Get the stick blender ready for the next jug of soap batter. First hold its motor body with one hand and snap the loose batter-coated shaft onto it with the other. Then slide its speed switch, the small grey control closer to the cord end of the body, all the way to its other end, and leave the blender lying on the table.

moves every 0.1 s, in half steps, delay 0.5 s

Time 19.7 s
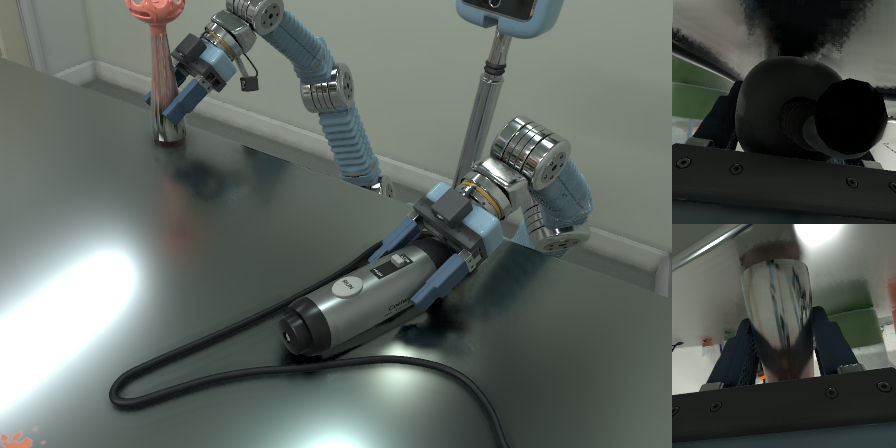C537 R440607455443559443568495427050e507629533 L528612371432552448560498420066e607636445

R530486469471494469500 L496482526470522482500
R529486472473494468500 L494486527471524484500
R531488471475494467500 L497488528471526484500
R530490469477494467500 L497492528473528483500
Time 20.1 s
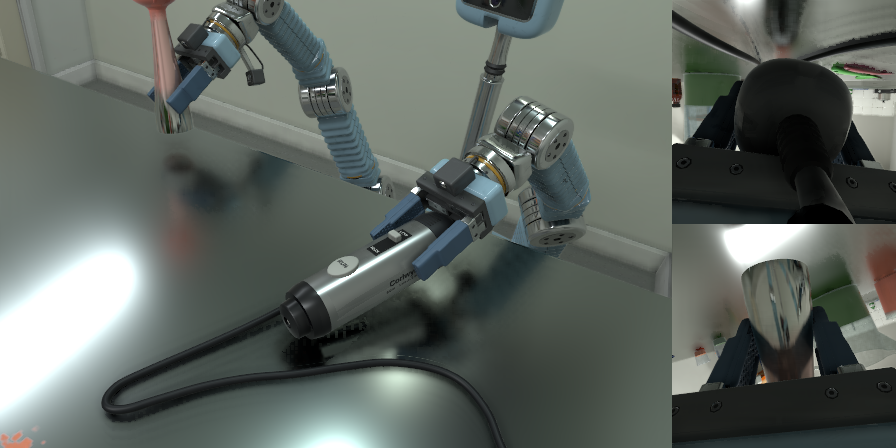C537 R445601449450552431566471431050e507629533 L527602374429543444552478418065e607635447

R531492471479494466500 L497494528476528484500
R531494471480494463500 L497494528477528486500
R534494472481492462500 L499492529474528491500e525502487
R536494471484492463500 L499492529472530497500e547500488
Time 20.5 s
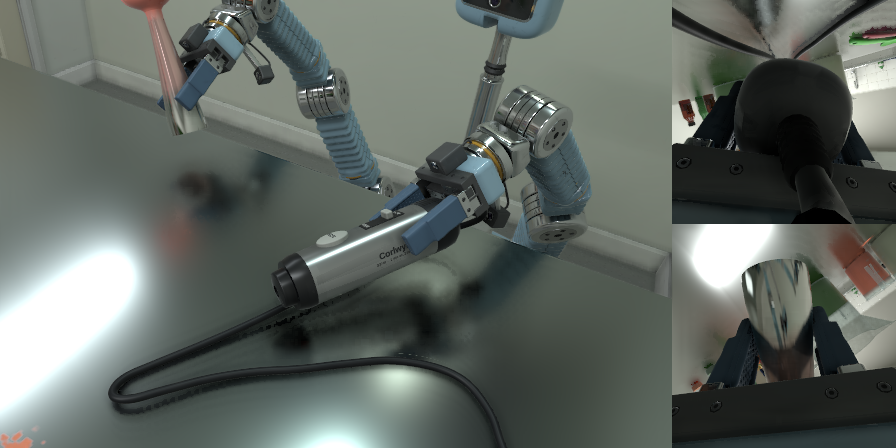C537 R450599442464547419559445442050e506630532 L526600378426542448534456417065e608634448

R537496471484492463500 L504492529470530502500
R537498471486490463500 L504492529470530502500
R540498472488490462500 L505492531471530504500
R539500470492490462500 L504494529472530506500
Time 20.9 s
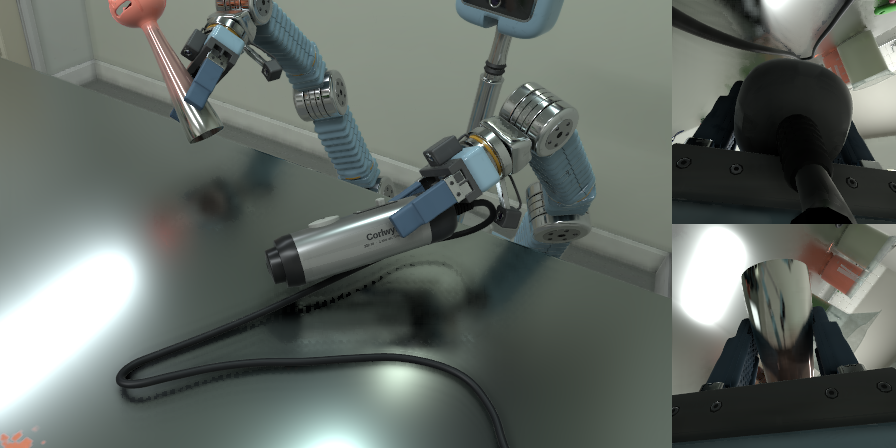C537 R456598436479542412544424453050e504631531 L525601384421543456511440421065e611634447

R546502469494488461500 L506494530471530508500
R547504468496488460500 L506494530474530509500
R550506469497488462500 L506496530475528509500
R551506471497490469500 L507498525480526509500
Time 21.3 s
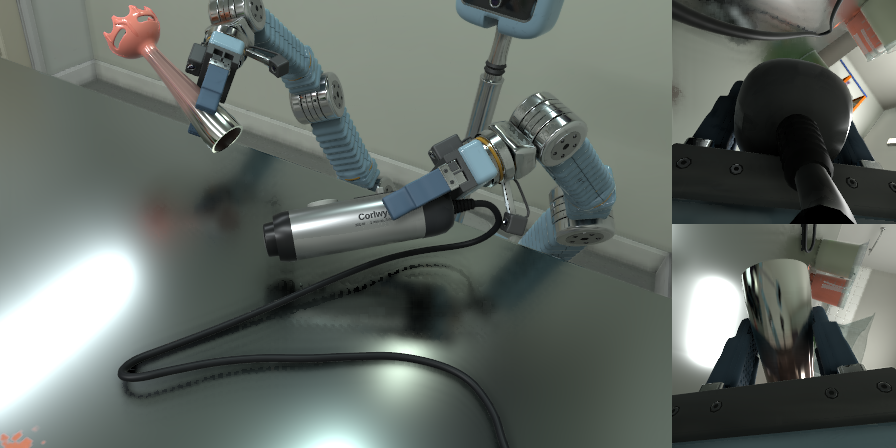C537 R463598430495536407525410464050e502632530 L525601389413537466494425434065e622633446

R545508478494492476500 L506498519484520509500
R535506485493496484500 L506496513488514507500
R520502496 L504494509493508505500
hold
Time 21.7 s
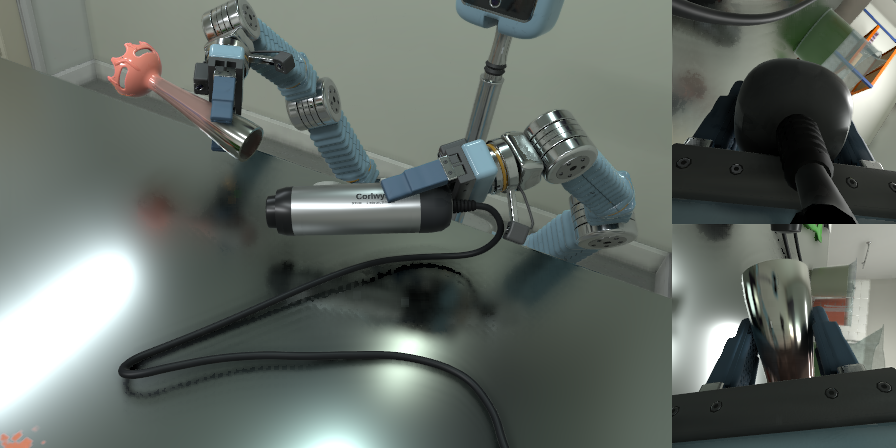C537 R472599423512531406501405468050e501634526 L525601395406528480485414452065e630634445

R502496504500500500500
L501494502500500504500
hold
hold
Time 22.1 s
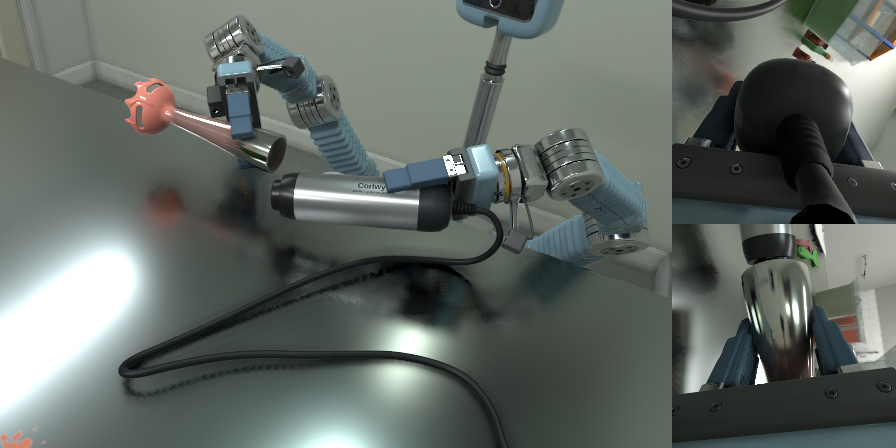C537 R480602418521525405487405472050e502632530 L526602398403523490482409463065e634636443

hold
hold
hold
L499490503
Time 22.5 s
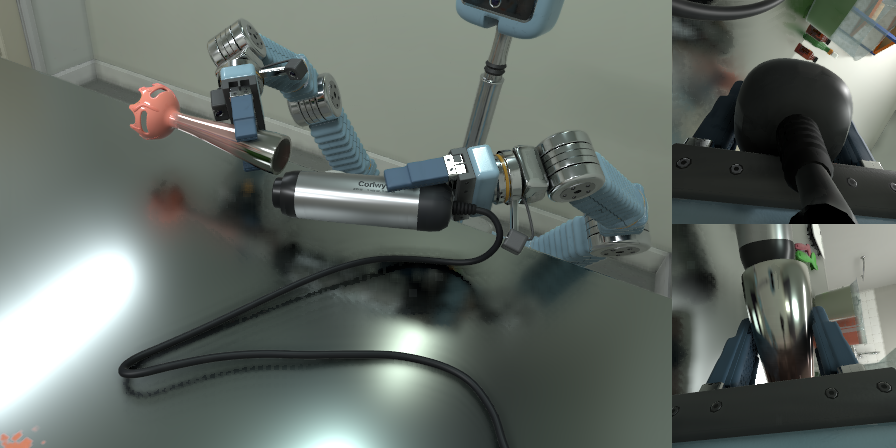C537 R481602418521525405487405472050e502632530 L526602398403523490482409463065e634636443

hold
R500496504
hold
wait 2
R501496502 L502492504501506506500
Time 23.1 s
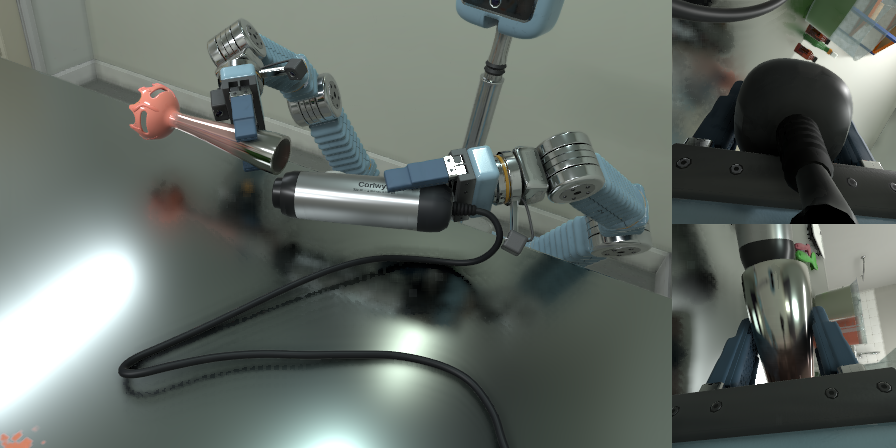C537 R481602418521525405487405472050e502632530 L526602398403523490482409463065e634636443

L502490505501510508500
R502496499 L503490507502516510500
L502488510503522512500
R500496500 L502488510504524514500
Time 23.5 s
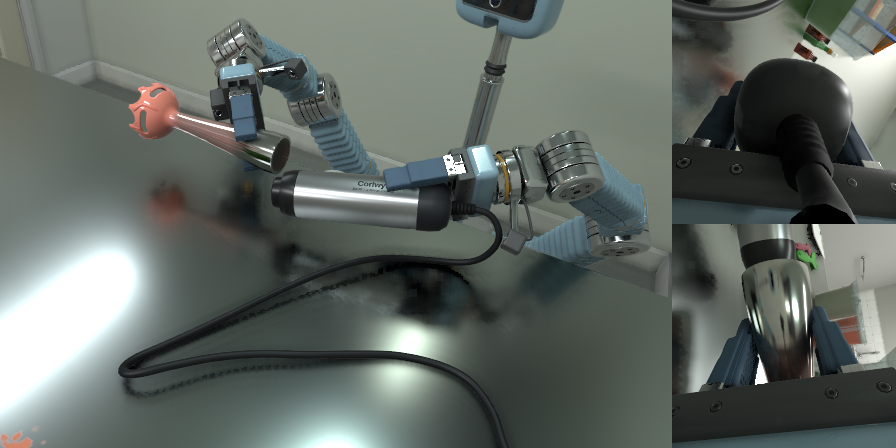C537 R480602418521525405487405472050e502632531 L526602398403523490482409463065e634636443

L502486510504524514500
L501488508503520512500
R501496502497500499500 L501490508504514509500
L500492504502506505500
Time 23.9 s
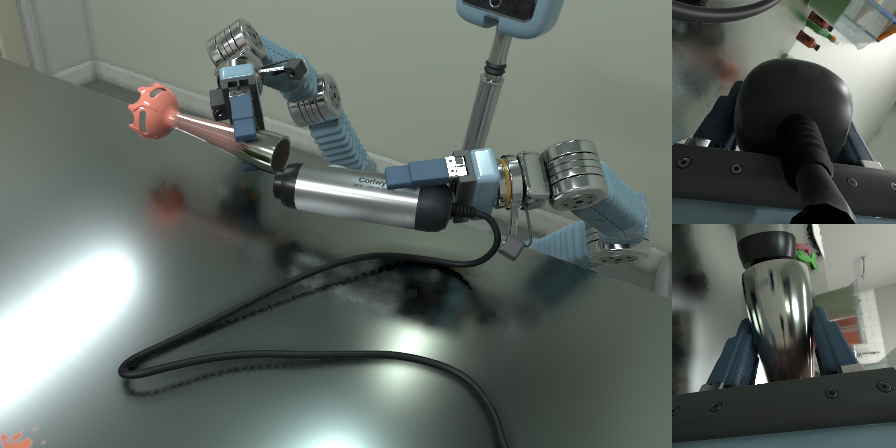C537 R480601418521525405487405472050e501633530 L526601400402519501482409464065e633639439

hold
hold
R501498502
hold
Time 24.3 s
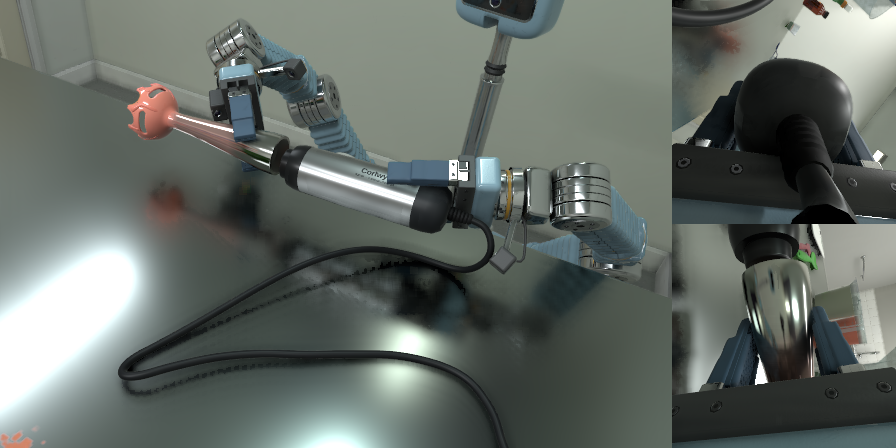C537 R480601417521525405486405472050e501633530 L527600401402513515482409464065e630644433

R505500502500502500500
R510502502
R515502500500502500500
R518502496
R520498496
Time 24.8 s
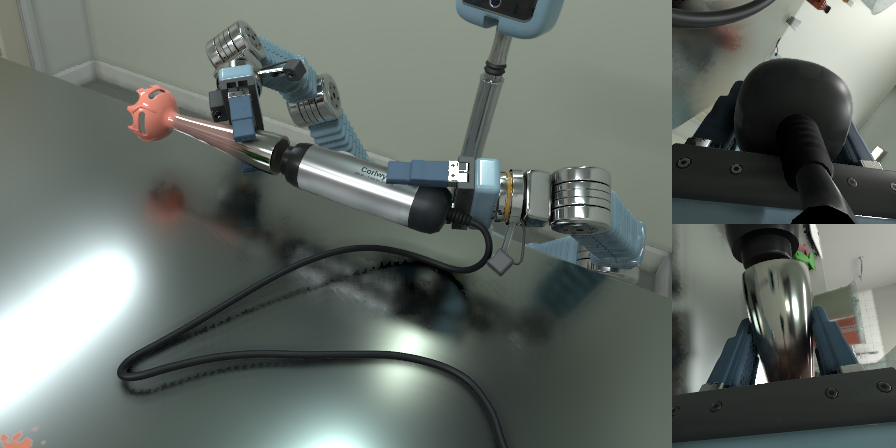C537 R480602417521524405486405473050e501633530 L527600401402513516482409464065e629644433

R522496495
R519494494 L498492505
R517496495 L492492508
R519498494 L487494510
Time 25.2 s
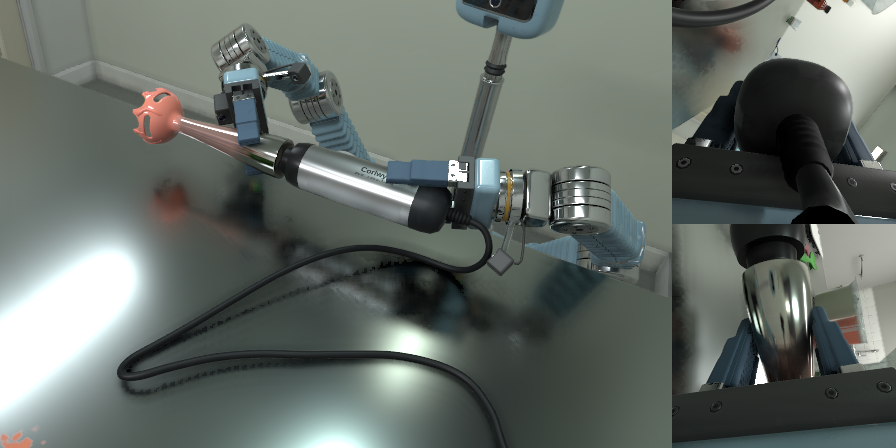C537 R483603417520524405485405473050e502631532 L527600401402513516482409464065e629644433

R525496493 L480494513
R531496491 L476494515
R536496488 L473494518
R541496489 L471494519502502505500
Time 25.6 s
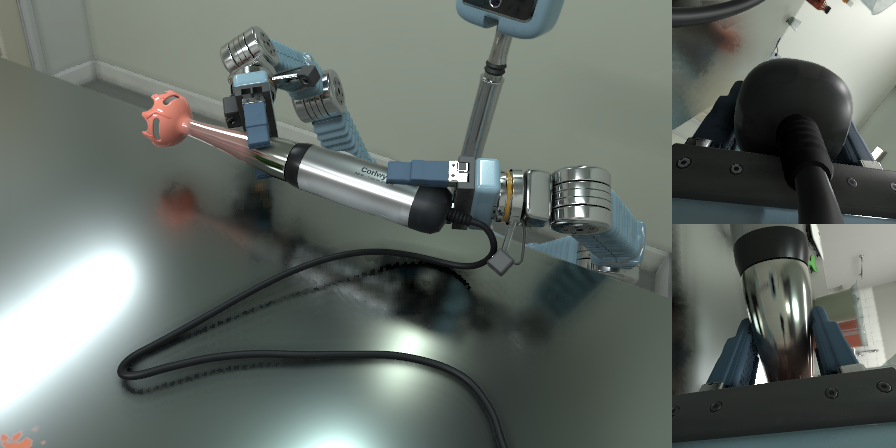C537 R485603415519524405485405473050e504631532 L527600401402513516482409464065e629644433

hold
hold
hold
R534496492 L479494516
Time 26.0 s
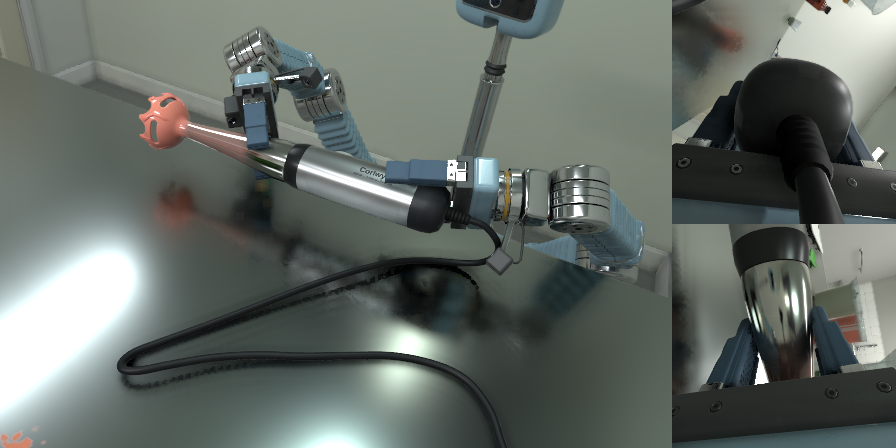C537 R485603415516525404485405473050e504630533 L526600401402513515482408464065e629644433

R524496496 L488494512
R517496499 L495494509
R507496501 L500494504
R502496504 L503494501
R499496503 L503494501
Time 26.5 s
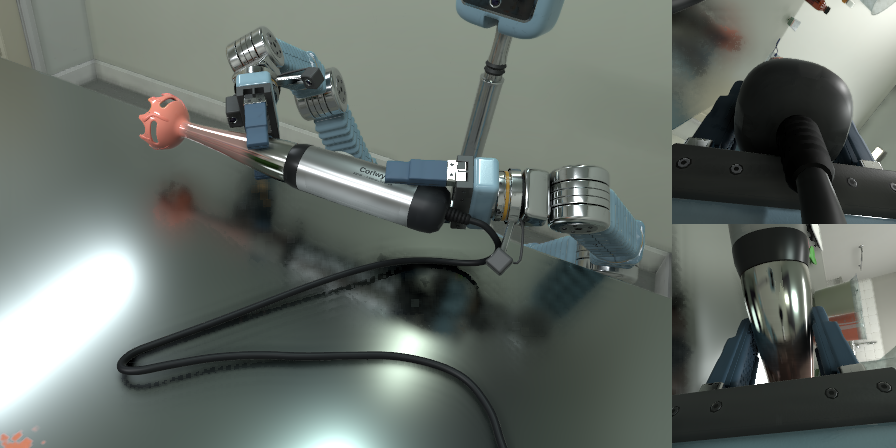C537 R485603415515525404485405473050e505630533 L526600401402513515482409464065e629644433

R497496503
hold
hold
hold
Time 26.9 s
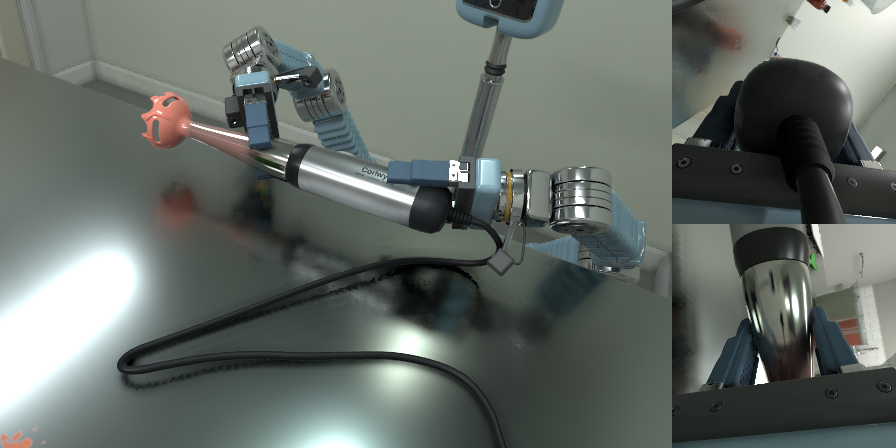C537 R485603415519525405486405473050e504631532 L527600401402512516482409463065e630644433

R502496504499500498525
R502494505 L502492504
R504492518
R507488532500502500500
R529480542503508501500
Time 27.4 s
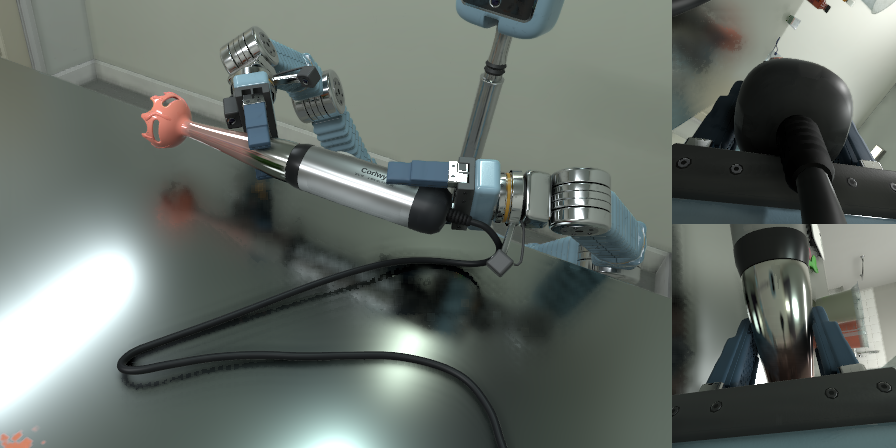C537 R485603415520525405486405472050e503631532 L527600401402512516483409463065e630644433

R558474542507512501500
R586472526511514504500
R599476507511516504460
R606480489511516504460 L500492500
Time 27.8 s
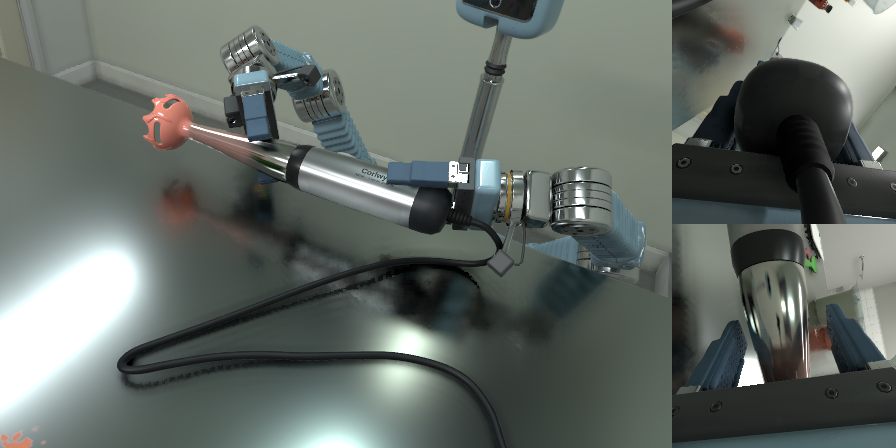C537 R486602417520524405485405473075e504630535 L527600401402513516482409464065e629644433

R607482480510516502460
R607486471510516502460
R605490465507514501463
R594494461505512502500
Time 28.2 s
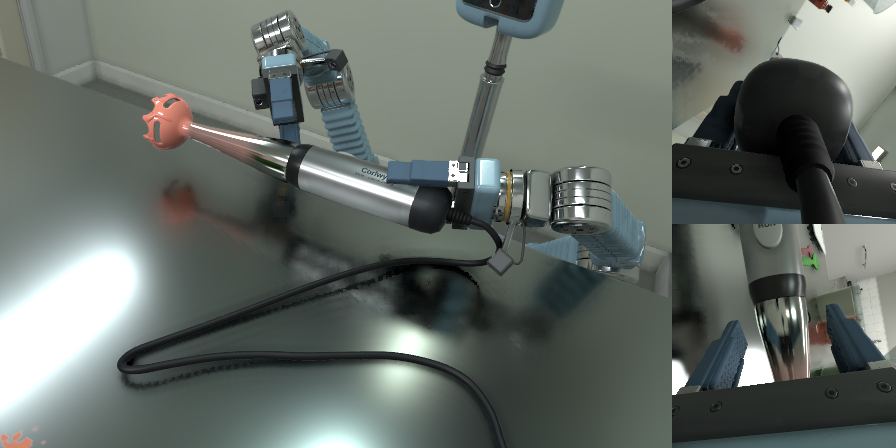C537 R498598423512529405484406469073e512626542 L527600401402513516482409464065e629644433

R581496460505510502500
R561498465
R543500473
R520500487
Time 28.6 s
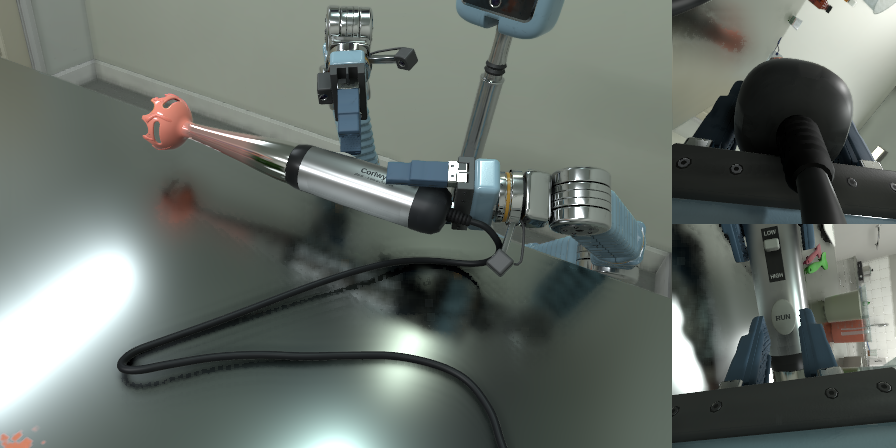C537 R520595418501536407482408465015e521624534 L527600401402513516482409464065e629644433

R507498497
hold
hold
hold
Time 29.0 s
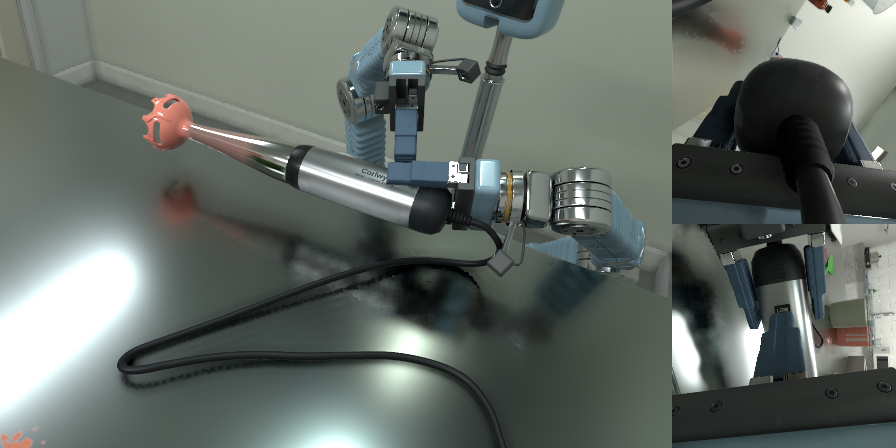C537 R535595410495539408481409463000e529626523 L527600401402513516482409463065e629644433

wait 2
L497490503
R497496503
hold
L499490503
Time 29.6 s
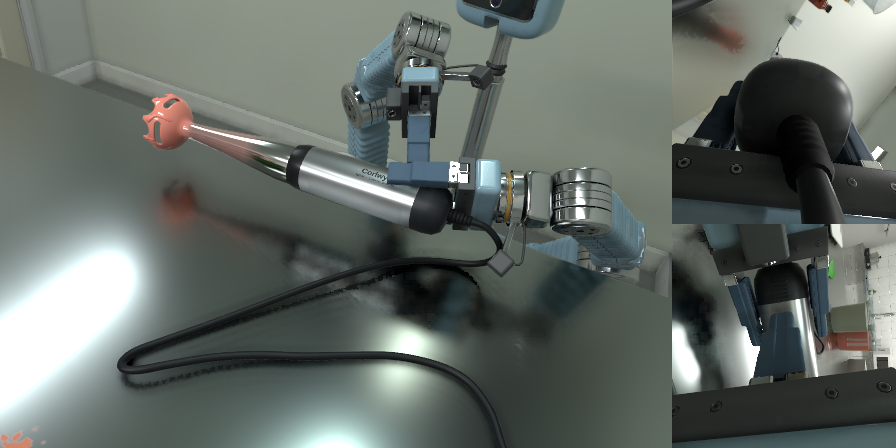C537 R536595409495539408481409463000e530626522 L527600401402513516482409463065e629644433

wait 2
R500500496
R499504487
R497508484
R494506485
R493500494499500498500
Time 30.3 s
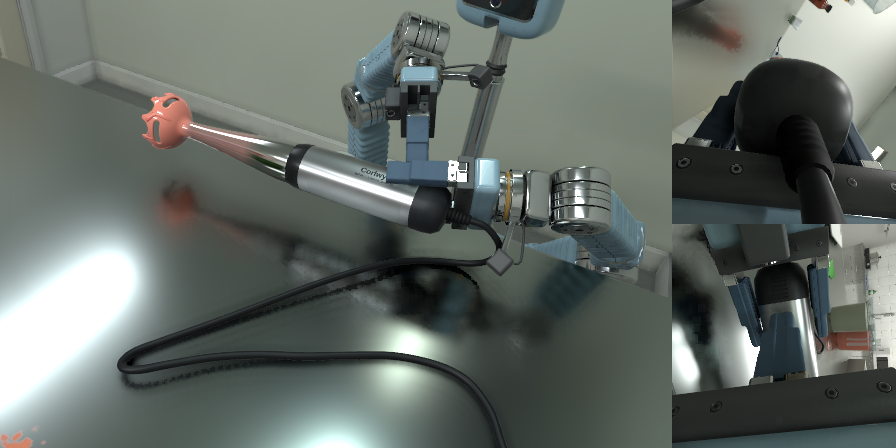C537 R536595409495539408481409463000e530626522 L527600401402513516482409464065e629644433

R494498501
R491496508
R485498511
R480496513
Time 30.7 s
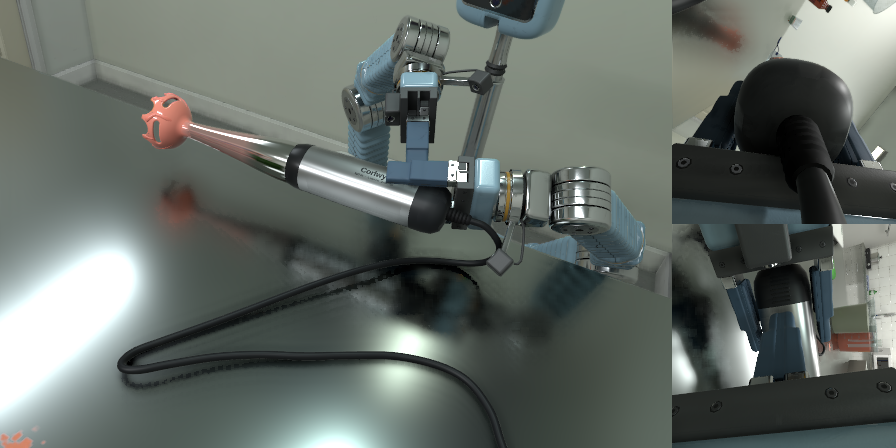C537 R536597406495539408481409463000e530627519 L527600401402513516482409463065e629644433

R476496515
R478496514
R483498512
R490498507
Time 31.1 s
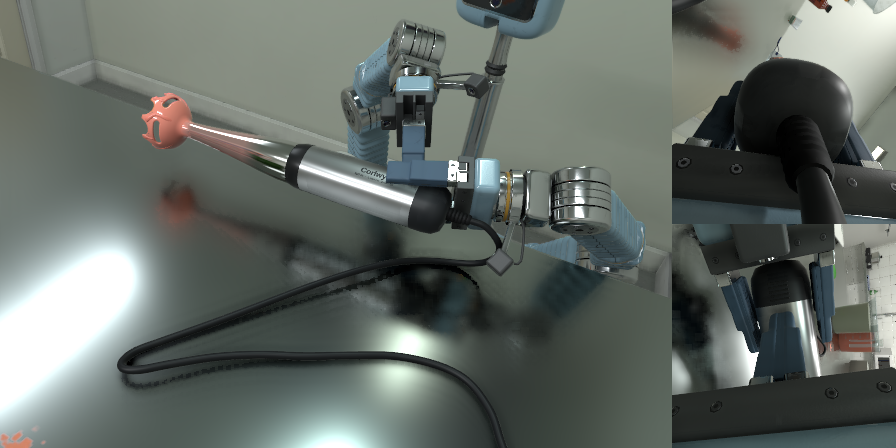C537 R534597405496539408481409463000e529627520 L526600401402513516482409464065e629644433

R492496508
R500490515
R509486525500502500540
R512478538500502500540
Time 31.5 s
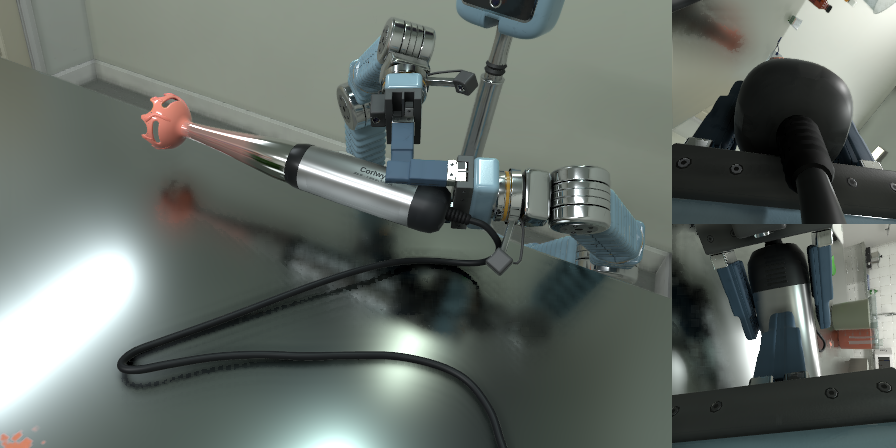C537 R531597407496539408481409463000e527626522 L526600401402513516482409464065e629644433

R515476544500502500540
R510484533500500500540
R505492515
hold
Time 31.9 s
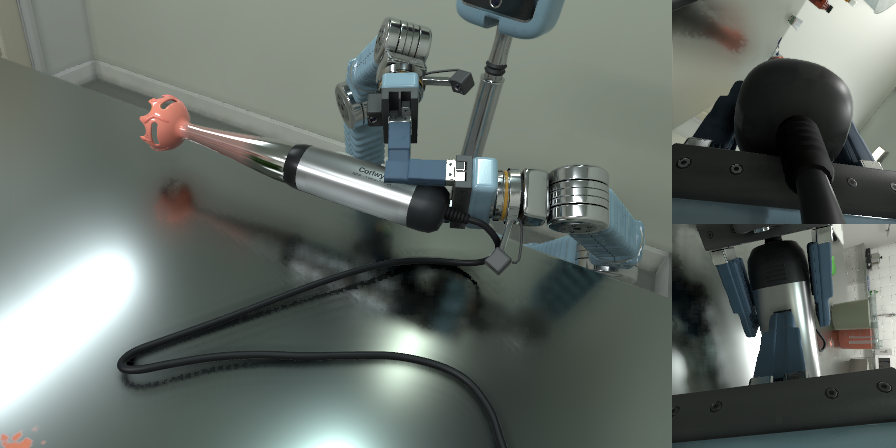C537 R530597408496539408481409463000e527626524 L526600401402513516482409464065e629644433

hold
hold
hold
R500490520500500500534 L499492498501494508500
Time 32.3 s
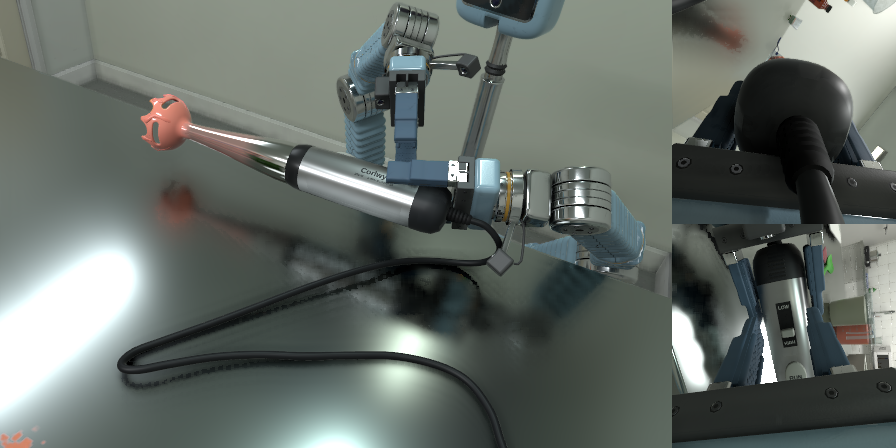C537 R533594415495539408480409463056e527624528 L527600401402513516482409464065e629644433

R494484537 L497492493503488507500
R481478561 L496494486509480505500
R463476575 L495494485514476503500
R448476581 L495494478519472503500
R444480577 L496494476521470504500
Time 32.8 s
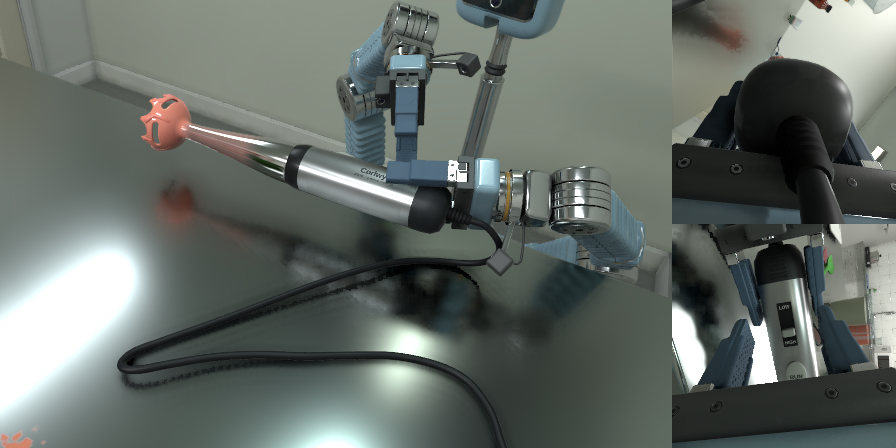C537 R533594415495539408480409463060e527624528 L527600401402513516482409463065e630644433

R453486562 L496494471521466504500
R467488545 L498496470521466504500
R482492523 L501492471521466504500
L502492471522468506500
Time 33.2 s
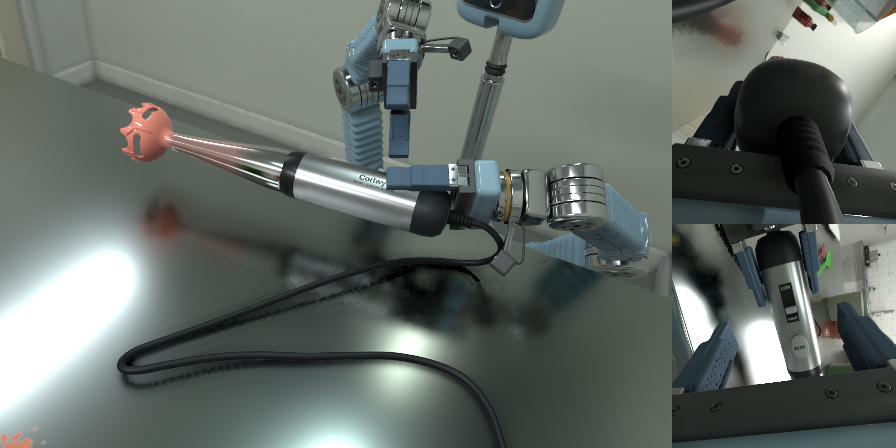C537 R528590427495538408480409463094e523623539 L526601397401512502489411455065e634640438

R499498503 L505488472520468506500
L507488471520468506500
L510486472519468509500
R502496504 L510486474520468511500
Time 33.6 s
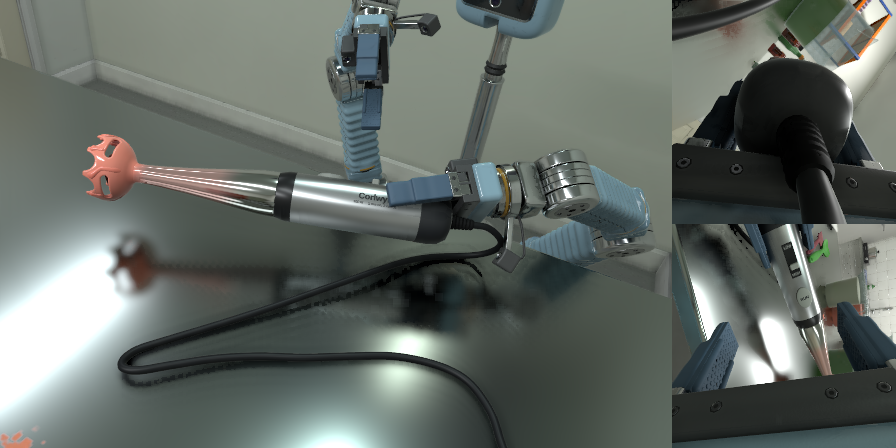C537 R519588437495539408480409463094e520623547 L525601391403514479501419441065e635635446

L510488474521470513500
L511490476523470512500
L514494477523472512500
L515494478523474514500
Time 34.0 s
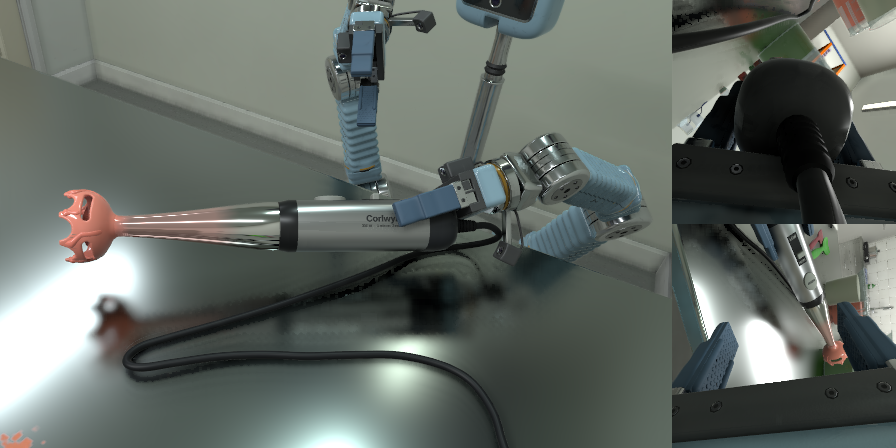C537 R518588438495539408480409463094e520623547 L526601384411519459517429431065e632631452

L514496481526476515500
L513500484527478517500
L508502488528484518500
L508504492528490520500
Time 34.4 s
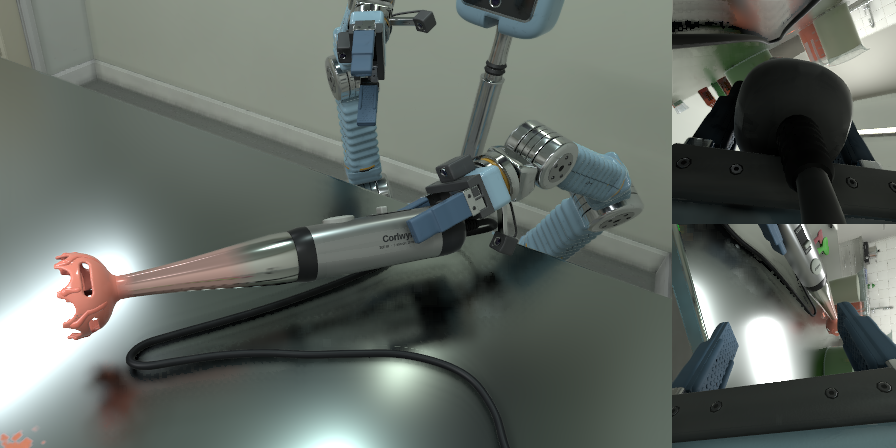C537 R519587438495539408480409463094e520623547 L529601379421523443537443427065e629629454

L505506496529494522500
L505508498528494520500
L505516502532494512500
L504526505535496505500
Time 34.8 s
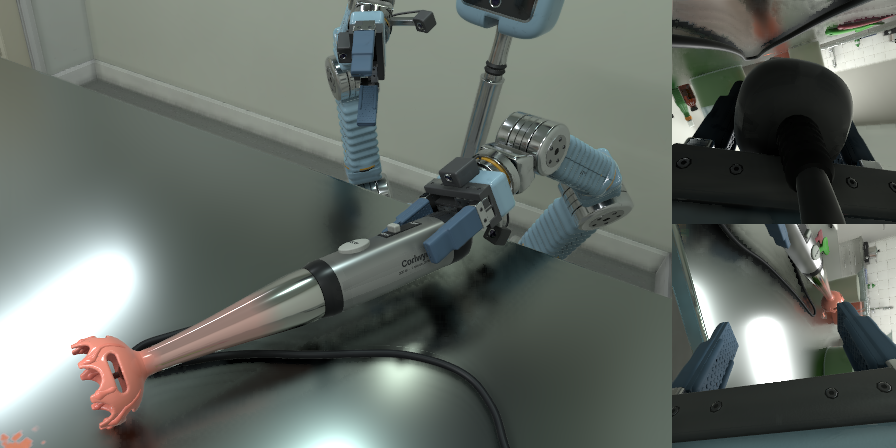C537 R519587438495539408480409463094e520623547 L531603374430530435553461425065e625629454

L503528503533498495500
L502524504526500491500
L500520504519502489500
L501516506511502491500
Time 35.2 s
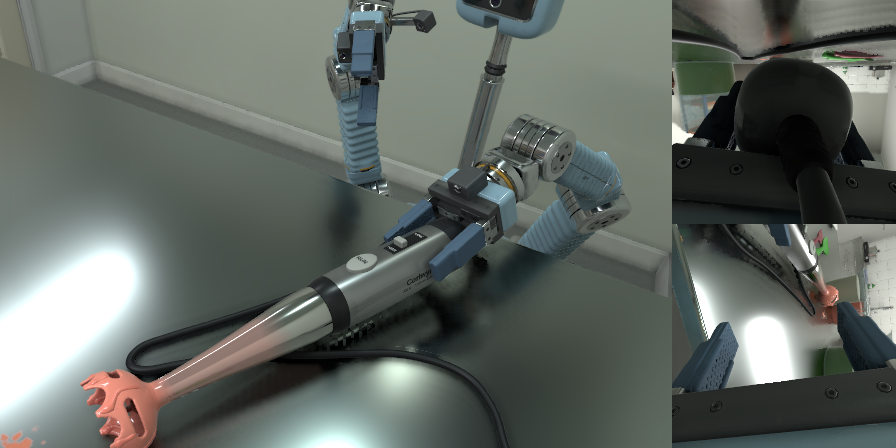C537 R519587438495539408480409463094e520623547 L532605373428533439560486422065e625630452

hold
L502504505504502494500
L502500504504502494500
hold
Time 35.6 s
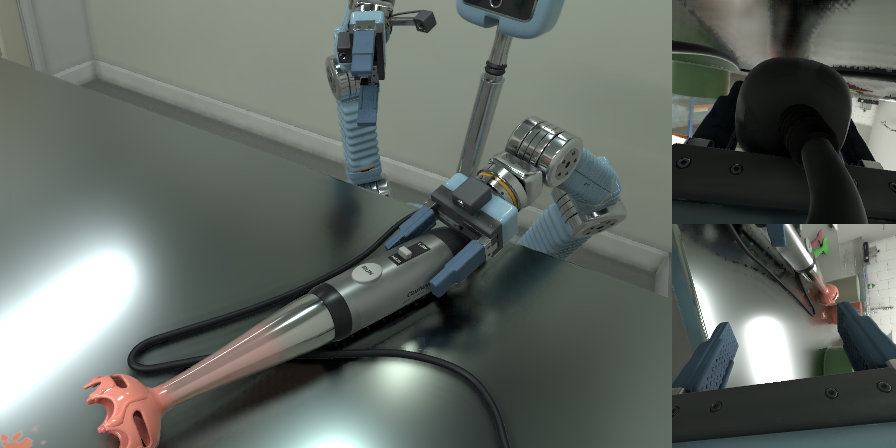C537 R519587438495539408480409463094e520623547 L533610373430544445562501422066e621632449

hold
hold
hold
hold
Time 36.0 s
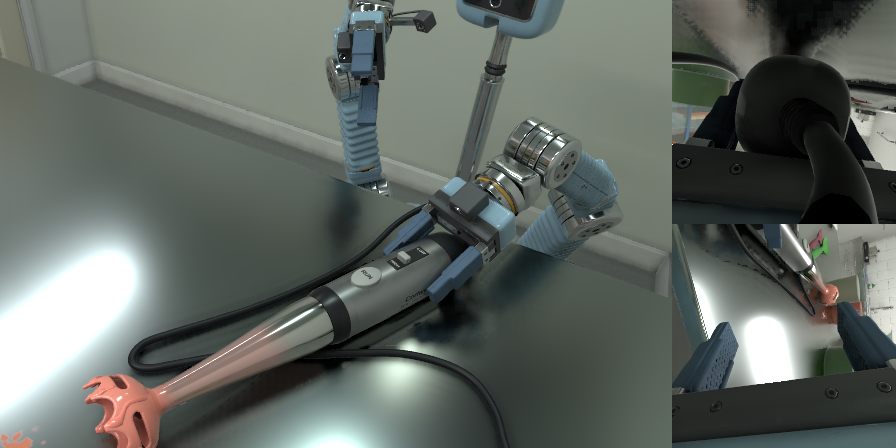C537 R519587438495539408480409463094e520623547 L533612373430547446562501421065e620632449

R501498502
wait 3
L501502506501502497500
L501504506502502499500
L502504505502502499500
L502502505504502494514
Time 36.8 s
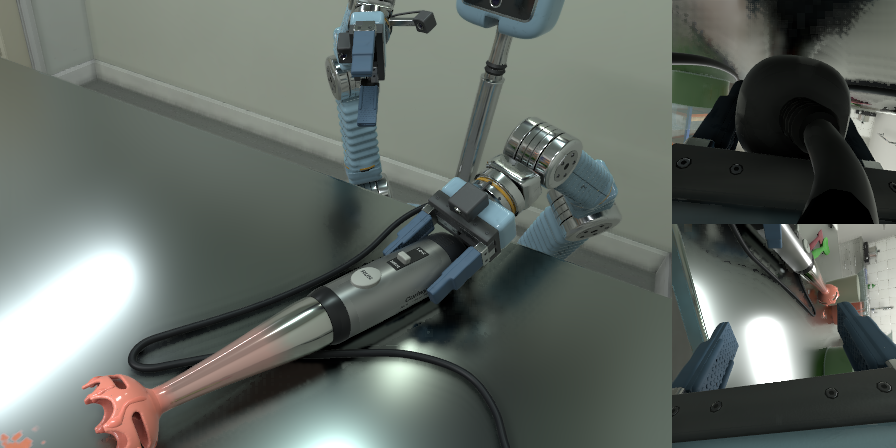C537 R519588438495539408480409463094e520623547 L533612373431548446562501421065e620632449

hold
hold
L503498503
L504498505501500497500
L513494510
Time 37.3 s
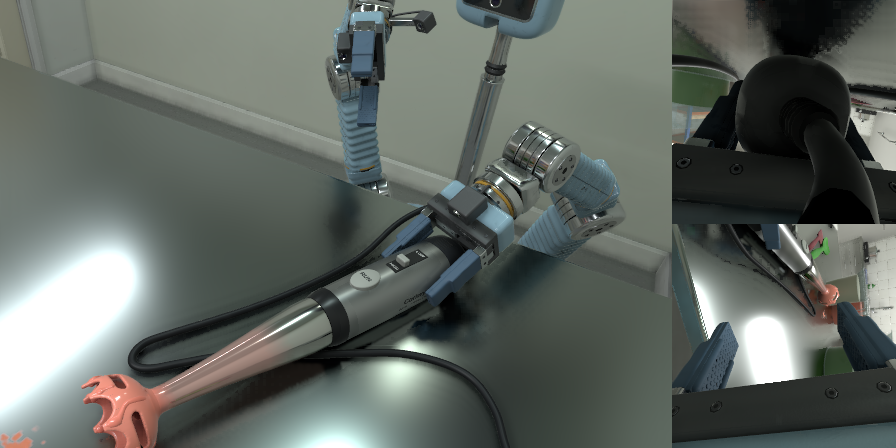C537 R519588438495539408480409463094e520623547 L533613373430546446562501421065e622631450

L524486520
L539474533
L551468541
L564458551
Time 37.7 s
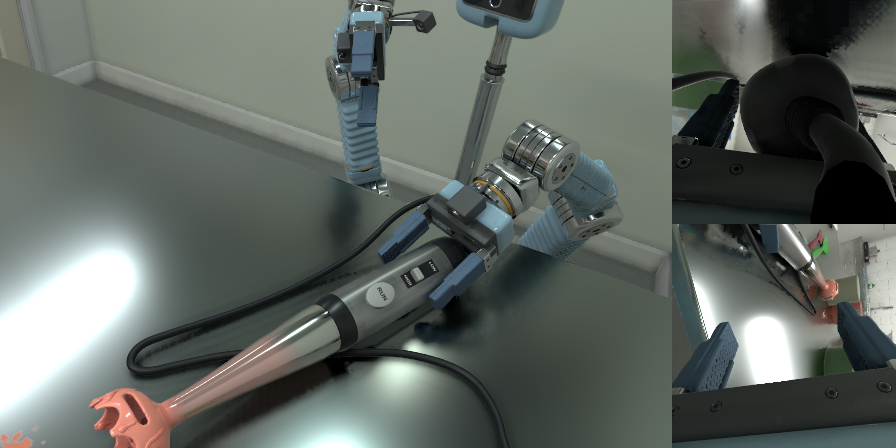C537 R519588438495539408480409463094e520623547 L532613373431548446561500421079e621632449

L568454556500500500514
L563452555
L556458548
L542466536
